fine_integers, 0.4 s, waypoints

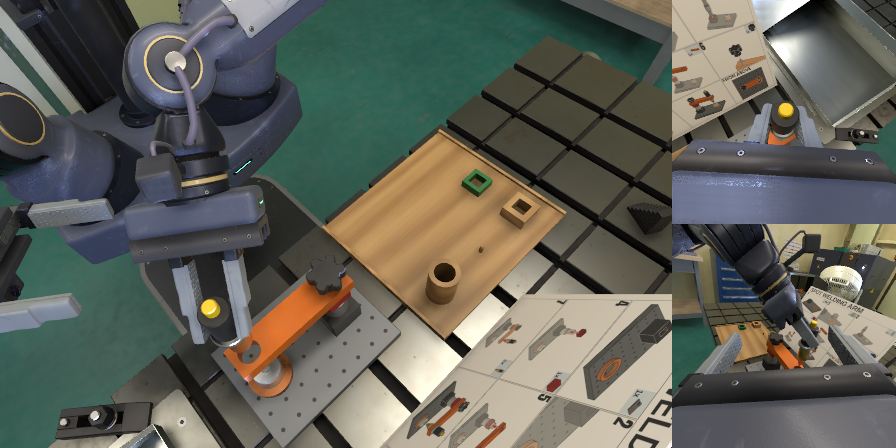R 373 -176 285, 56 83 -7, 81 -52 27, 110. L 492 -123 232, 60 -43 -68, -59 -81 -1, 29. Camera 691 -108 625, -44 29 -85, 67 74 -10
37267,-17591,28539,-16259,-11740,-17520,11000,49171,-12256,23215,25417,-8307,11163,2921

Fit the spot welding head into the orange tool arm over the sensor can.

37257,-17588,28546,-16250,-11753,-17528,11000,49036,-12438,21030,25340,-8420,11155,0
